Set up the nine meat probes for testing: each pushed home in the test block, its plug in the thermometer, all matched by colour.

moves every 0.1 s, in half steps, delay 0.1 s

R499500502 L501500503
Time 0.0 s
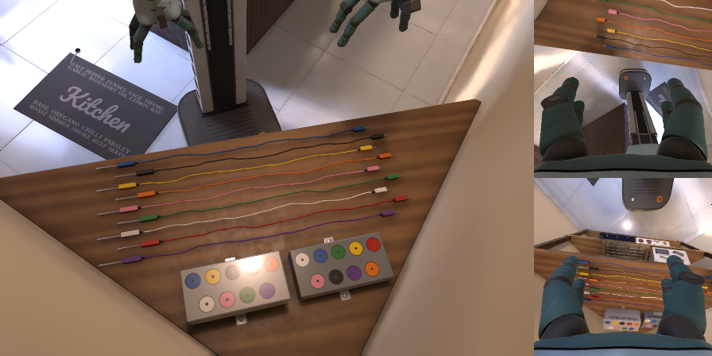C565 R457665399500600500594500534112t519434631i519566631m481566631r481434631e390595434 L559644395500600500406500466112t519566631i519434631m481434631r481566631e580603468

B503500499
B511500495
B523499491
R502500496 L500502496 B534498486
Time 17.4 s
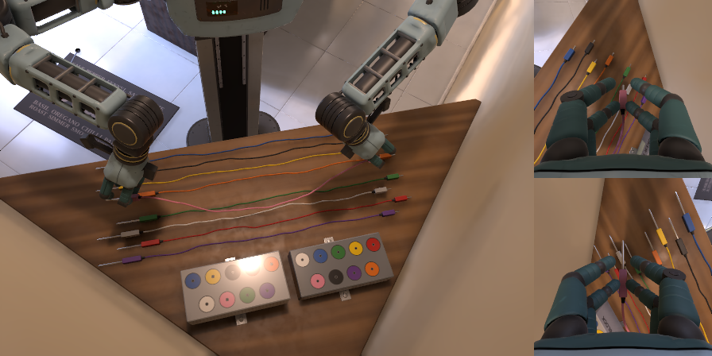C565 R438693325469593481529528592018t519483631i519517631m481511629r481489630e390631375 L572694353554583514562472427018t519517631i519483631m481489630r481511630e590621400

R521456472481526466500e486492515 L487470469468474524500
R521456472481526466500 L487470469468474524500
R521456472481524466500 L487470467468474524500
R523456471481524466500 L486470466468474524500
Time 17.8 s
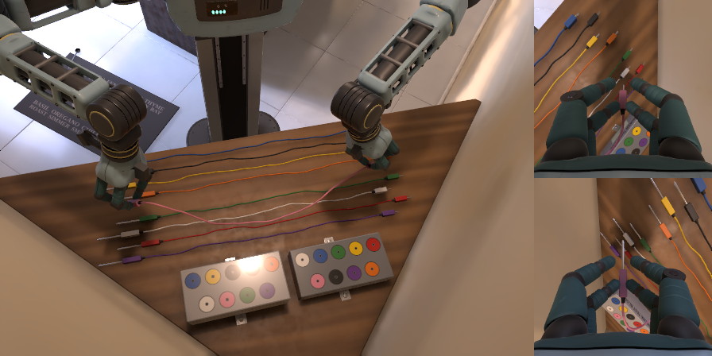C565 R442685320485595474548530582018t519483631i519517631m481511629r481489630e388630378 L570689347540592505577470444018t519517631i519483631m481489630r481511630e593620404

R524458470481524466500 L486470466469474522500
R528460467480524468500 L485472463470474523500
R527466469481522470500 L487476462473476522500
R521476477486516479500 L493484474481484515500
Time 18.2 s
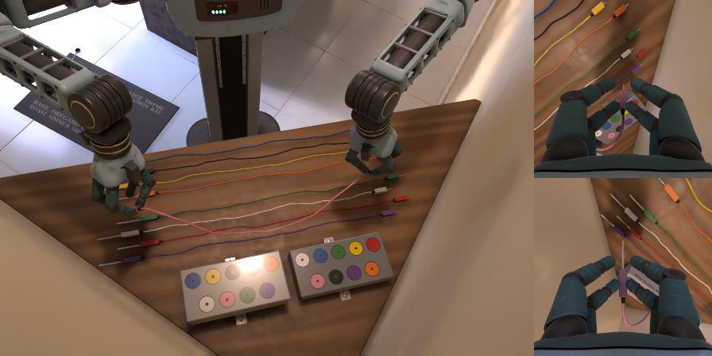C565 R446678314499594465565527571018t519483631i519517631m481511629r481489630e386630380 L567684341527596493588472462018t519517631i519483631m481489630r481511630e596619407

R510488489 L497492487
R503496499497502496500
hold
hold
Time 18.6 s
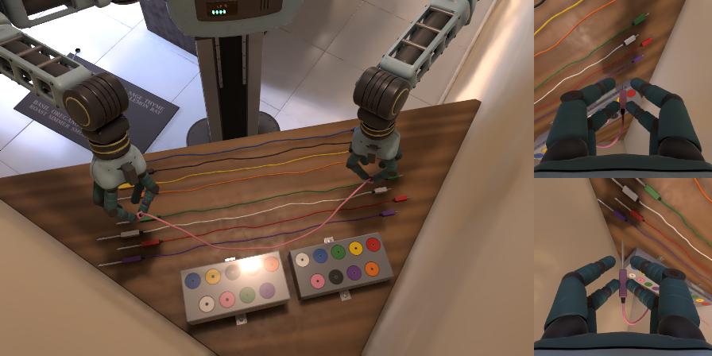C565 R449675311505591459572525564018t519483631i519517631m481511629r481489630e386630380 L566683337521597487593476471018t519517631i519483631m481489630r481511630e597620407

R501498503
L501500503
hold
L503500504
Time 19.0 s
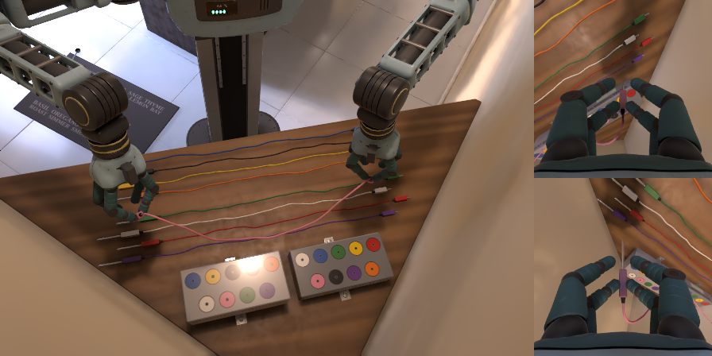C565 R449675311505591459572525565018t519483631i519517631m481511629r481489630e386630380 L566683337521597487592476471018t519517631i519483631m481489630r481511630e597620407

hold
hold
L501500503
hold
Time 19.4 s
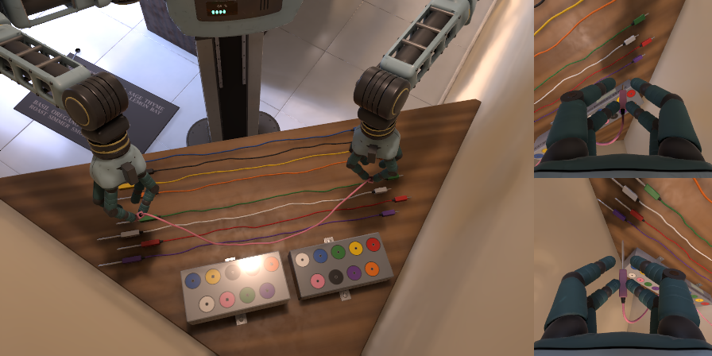C565 R449675311505591459572525565018t519483631i519517631m481511629r481489630e386630380 L566683337521597487592476471018t519517631i519483631m481489630r481511630e597620407

hold
hold
R513496487496504494500 L499498484493494505500
R527494469492510485500 L500496464487490509500e491502491
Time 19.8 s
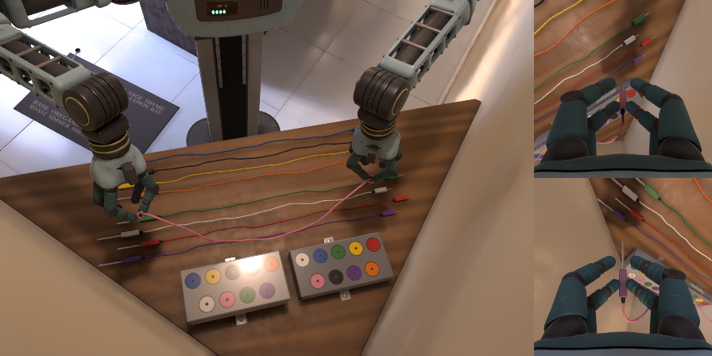C565 R449675311505591459572525565018t519483631i519517631m481511629r481489630e386630380 L566683337521597487592476471018t519517631i519483631m481489630r481511630e597620407

R545494446490514479500 L502496438482484513500e486506484
R555498431487516478500 L506500420479482516500e479510474
R566502417485518477500 L507502405476480517500e475520465
R572504409484520474500 L508504394475480519500
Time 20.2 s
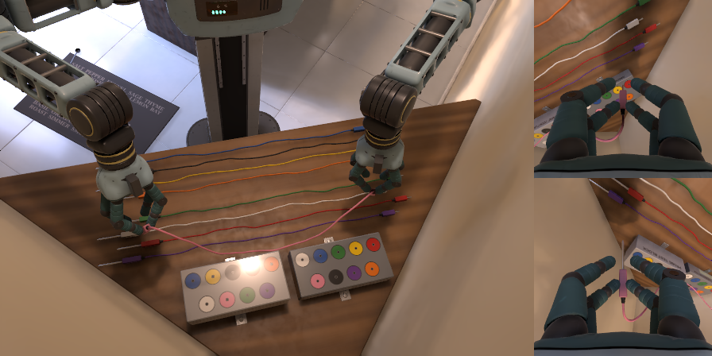C565 R455674303510589455578521559018t519483631i519517631m481511629r481489630e390630376 L566682328516597480596480480018t519517631i519483631m481489630r481511630e595621405

R578504403483520471500e572498451 L507504387473480518500
R581504402483520471500e578504452 L506504385472480520500
R581504402483520471500 L502504385470478519500
R581504406483520471500 L492504386472478520500
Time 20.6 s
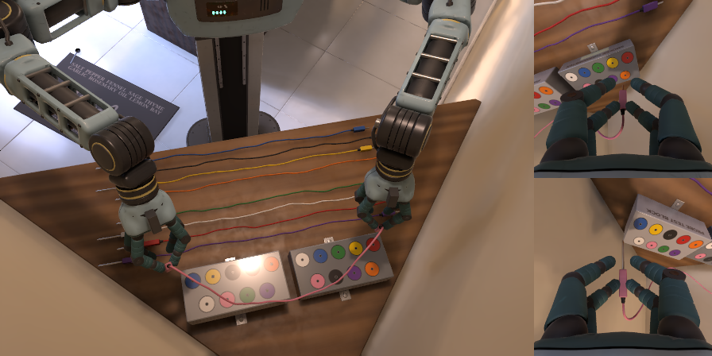C565 R468675286517582446587513548018t519483631i519517631m481511629r481489630e401630368 L567683309509595469599489493018t519517631i519483631m481489630r481511630e589625398

R574508423485518477500 L462506396477482515500
R567512442487514480500 L430514411481486511500
R560516465491508487500 L406530433485490508500
R555520483492506489500 L398548453488494505500
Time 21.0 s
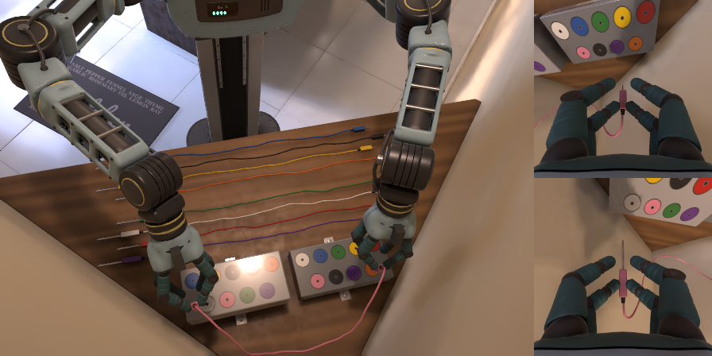C565 R481677271522575438593504537018t519483631i519517631m481511629r481489630e415633361 L562685290504591458600498505018t519517631i519483631m481489630r481511630e577632389

R553526502 L408568478
R549530518496504498500 L423580502496498500500
R534528544498506499500 L442572527497494501500
R516526562500508500500 L459556546497492501500
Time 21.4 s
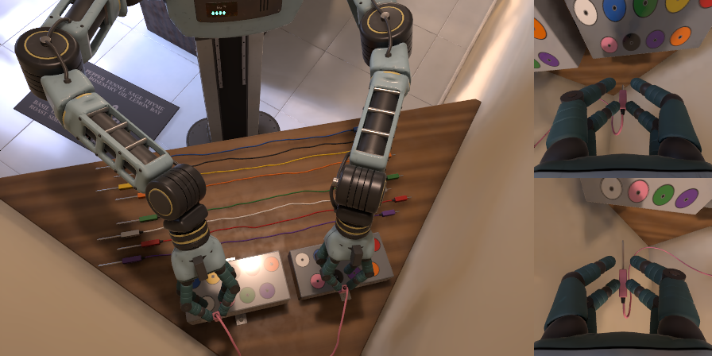C565 R489681269523572435594501535018t519483631i519517631m481511629r481489630e422635359 L546695284503589454600501508018t519517631i519483631m481489630r481511630e564639384

R502530564500508500500 L473538549499492502500
R495536551e486502502 L484530541500494500500
R496538530 L492526525
R497534514500502500500 L498522513
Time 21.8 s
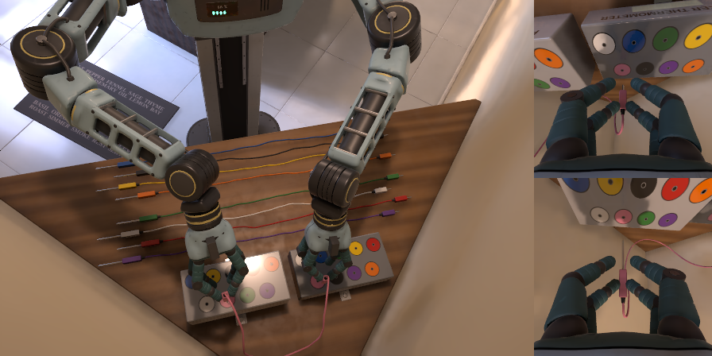C565 R491686279521572434595501531018t519483631i519517631m481511629r481489630e418636360 L541703291505588453599501513018t519517631i519483631m481489630r481511630e569638385

R499524506 L502516505
R500514504
L500502504
hold
